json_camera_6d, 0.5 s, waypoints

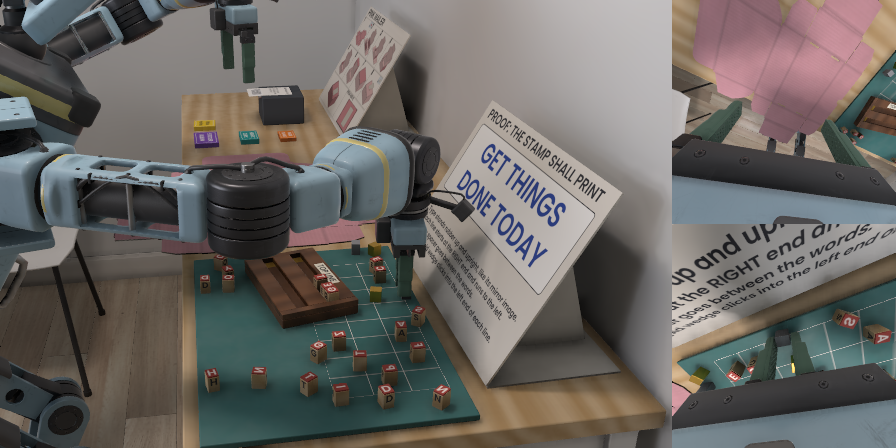R 104 92 1215, 0 91 42, 3 42 -91, 21. L -184 -291 1477, -1 91 41, 42 38 -83, 110. Base. Camera 620, 1 -91 -41
{"right": {"position": [0.104, 0.092, 1.215], "rotation": [1.000, -0.011, 0.027, 0.029, 0.419, -0.908], "gripper": 0.021}, "left": {"position": [-0.184, -0.291, 1.477], "rotation": [0.909, -0.168, 0.382, 0.417, 0.378, -0.827], "gripper": 0.110}, "base": [0.000, 0.000, 0.000]}

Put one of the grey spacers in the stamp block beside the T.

{"right": {"position": [0.104, 0.077, 1.208], "rotation": [1.000, -0.010, 0.023, 0.025, 0.419, -0.908], "gripper": 0.014}, "left": {"position": [-0.184, -0.291, 1.477], "rotation": [0.909, -0.168, 0.381, 0.417, 0.378, -0.827], "gripper": 0.110}, "base": [0.000, 0.000, 0.000]}
